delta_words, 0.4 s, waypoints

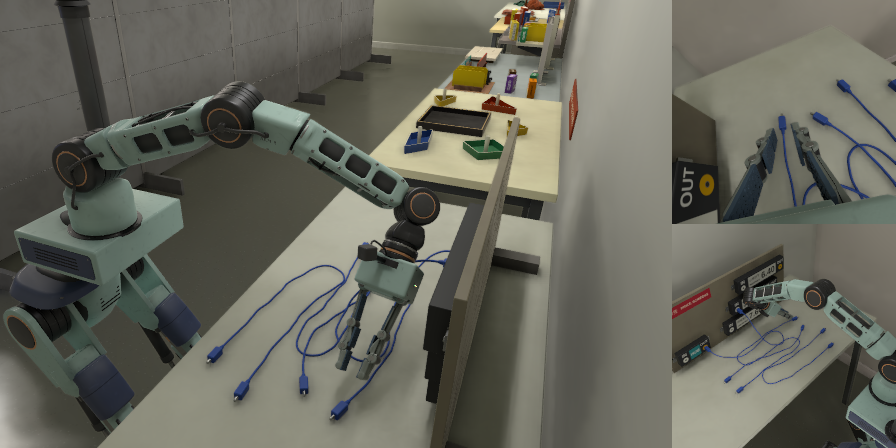R 44 599 627, -37 72 -59, -85 0 53, 28. Base. Camera 666, 1 48 88, 100 -2 0

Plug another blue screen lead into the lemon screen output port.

R left 10 down 8 near 26 tipaway 11 cw 5 tipright 7 close 1 B500500500
